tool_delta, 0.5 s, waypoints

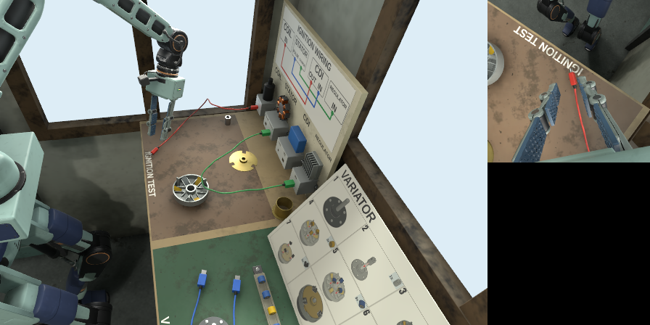R -206 715 796, -17 93 -34, -90 0 44, 34. Base. Camera 796, 6 72 69, 100 -9 0

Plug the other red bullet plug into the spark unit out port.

R492506554501500498500 B500500500
